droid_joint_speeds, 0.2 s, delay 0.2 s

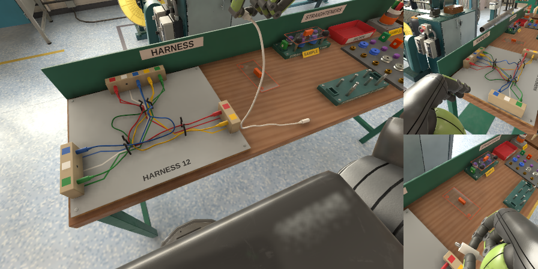R joints 147 51 -108 118 -76 105 -43, 391 -233 323, 23 30 -93, 33 -92 -22, 0, tips 18 36 106, 19 57 108, 7 45 63, -10 43 56, -22 42 51. L joints -34 109 31 60 160 -96 -42, 395 456 257, -34 -51 -79, -77 64 -8, 96, tips 15 12 123, 21 -106 124, 4 -106 125, -13 -107 122, -28 -104 102. Torso joints 410. Base. Head -23 57. Camera 86 -27 486, 51 -21 -84, -39 -92 0

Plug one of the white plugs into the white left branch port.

[-0.19, -0.37, 0.37, 0.29, 0.13, -0.51, -0.47, 1.00, 0.000, 0.000, 0.000, 0.000, 0.000, 0.000, 0.000, 0.000, 0.000, 0.000, 0.000, 0.000, 0.000, 0.000, 0.000, 0.00, 0.00, 0.00, 0.00, 0.00, -0.01, 0.00, 0.00, 0.000, 0.000, 0.000, 0.000, 0.000, 0.000, 0.000, 0.000, 0.000, 0.000, 0.000, 0.000, 0.000, 0.000, 0.000, -0.003, 0.000, 0.000, 0.00, 0.00, 0.00]
